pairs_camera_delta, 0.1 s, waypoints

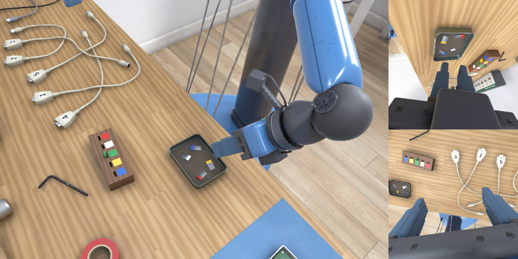R -245 -240 530, -2 73 68, -81 -41 42, 94. L 55 33 570, -61 25 75, -70 26 -66, 18. Camera 561, 5 -61 -79

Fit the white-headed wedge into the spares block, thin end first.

R: position x=+0 y=+0 z=+0 | L: position x=-9 y=+17 z=+12 rotation rx=+25.1 ry=-8.7 rz=-13.0
